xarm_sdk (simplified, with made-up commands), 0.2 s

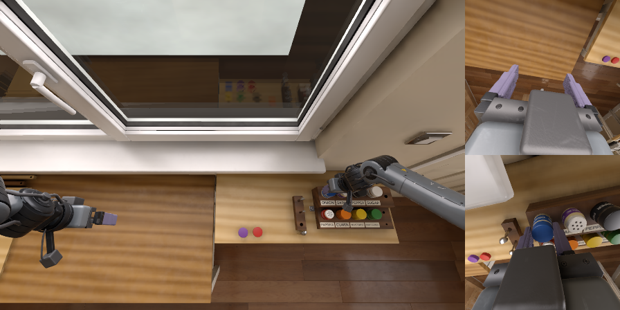R 390 -417 124, 0 0 -100, 0 -100 0, 42. L 254 388 386, 0 0 -100, 0 -100 0, 94. Base. Head 0 69. Camera 216 0 986, 36 0 -93, 0 -100 0
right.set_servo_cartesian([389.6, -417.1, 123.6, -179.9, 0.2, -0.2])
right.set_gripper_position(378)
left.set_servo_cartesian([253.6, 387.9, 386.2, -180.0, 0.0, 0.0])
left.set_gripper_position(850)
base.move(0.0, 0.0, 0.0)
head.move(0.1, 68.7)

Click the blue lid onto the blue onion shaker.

right.set_servo_cartesian([389.5, -417.5, 119.3, -179.9, 0.2, 0.2])
right.set_gripper_position(514)
left.set_servo_cartesian([253.7, 387.8, 386.2, -180.0, 0.0, 0.0])
base.move(-0.1, 0.1, 0.0)
